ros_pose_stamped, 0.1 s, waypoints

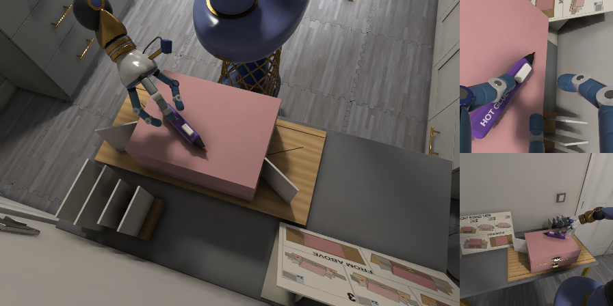R 523 44 231, 37 73 -57, 92 -19 34, 54, tips 0 -35 147, 30 18 147, -31 18 146. Base. Camera 756 323 807, -32 -18 -93, -40 92 -4
pose: {position: {x: 0.5229, y: 0.0442, z: 0.2314}, orientation: {x: -0.638, y: -0.616, z: -0.436, w: 0.153}}
gripper: {position: 0.0543}
thumb: {thumb_x: 0.0000, thumb_y: -0.0349, thumb_z: 0.1467}
index: {index_x: 0.0304, index_y: 0.0177, index_z: 0.1469}
middle: {middle_x: -0.0306, middle_y: 0.0178, middle_z: 0.1464}
base: {forward: 0.0000, left: 0.0000, turn_left: 0.000}

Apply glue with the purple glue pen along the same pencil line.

pose: {position: {x: 0.5088, y: 0.0491, z: 0.2269}, orientation: {x: -0.589, y: -0.635, z: -0.476, w: 0.153}}
gripper: {position: 0.0540}
thumb: {thumb_x: 0.0000, thumb_y: -0.0354, thumb_z: 0.1467}
middle: {middle_x: -0.0307, middle_y: 0.0178, middle_z: 0.1464}
base: {forward: 0.0003, left: -0.0005, turn_left: 0.000}
